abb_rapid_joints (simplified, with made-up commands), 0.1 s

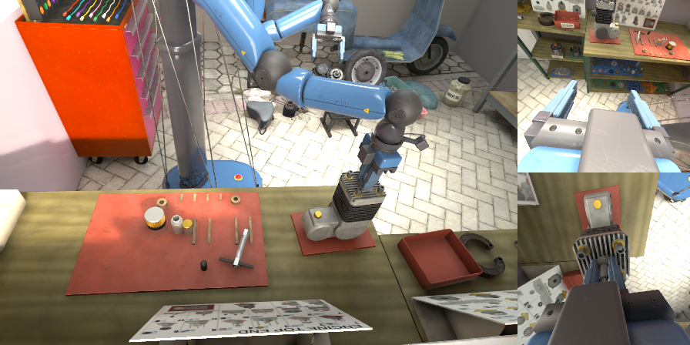R joints 10 47 57 0 -104 132, 677 -324 232, 0 0 -100, -62 79 0, 20. L joints 30 -6 126 63 -111 -68, 408 190 277, 33 -77 -54, -92 -39 0, 94. Torso joints 775. Base. Camera 612 -946 803, -24 65 -72, 90 43 8
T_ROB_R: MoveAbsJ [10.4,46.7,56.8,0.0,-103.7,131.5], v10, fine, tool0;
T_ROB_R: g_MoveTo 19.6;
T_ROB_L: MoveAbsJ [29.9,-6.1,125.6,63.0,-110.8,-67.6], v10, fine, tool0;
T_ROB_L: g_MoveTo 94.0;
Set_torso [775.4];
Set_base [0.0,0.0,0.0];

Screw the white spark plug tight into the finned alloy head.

T_ROB_R: MoveAbsJ [10.4,46.7,57.0,0.1,-103.9,148.0], v10, fine, tool0;
T_ROB_R: g_MoveTo 0.0;
Set_base [-0.1,0.0,0.0];
